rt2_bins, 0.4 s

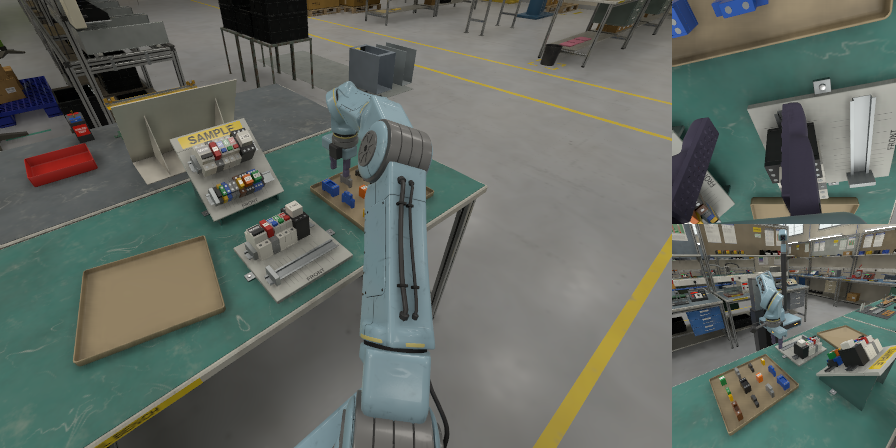R 596 -387 161, 0 -1 -100, -100 0 0, 45. Base. Camera 5 131 653, 58 -48 -66, -63 -77 0

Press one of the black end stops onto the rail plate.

0 128 128 128 128 128 128 96 128 40 128
